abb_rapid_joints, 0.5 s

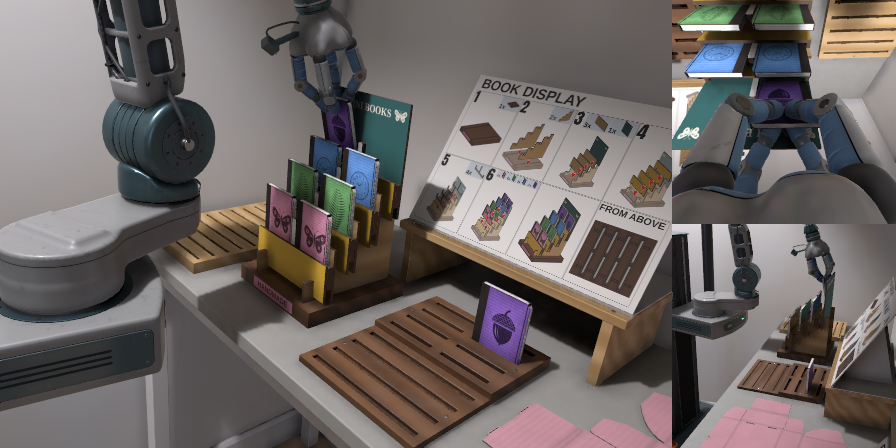R joints -31 11 -18 113 9 64 -42, 527 171 329, 36 5 -93, 56 79 26, 11, tips 0 -14 156, 15 0 157, 0 16 157, -16 0 156. Torso joints 592. Base. Camera 2 -690 492, 50 79 -36, 86 -51 8
MoveAbsJ [-31.3,11.4,-17.7,113.2,9.4,63.6,-42.2], vmax, fine, tool0;
g_MoveTo 11.3;
Set_thumb [0.0,-14.4,156.4];
Set_index [14.5,0.0,157.1];
Set_middle [0.0,16.0,156.7];
Set_ring [-16.3,0.0,156.3];
Set_torso [591.9];
Set_base [0.0,0.0,0.0];

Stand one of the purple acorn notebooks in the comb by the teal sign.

MoveAbsJ [-30.8,11.4,-17.9,115.9,8.1,60.8,-41.0], vmax, fine, tool0;
g_MoveTo 0.2;
Set_thumb [0.0,-4.2,150.8];
Set_index [-3.4,1.0,147.1];
Set_middle [1.0,-2.0,146.7];
Set_ring [-1.3,1.0,148.2];
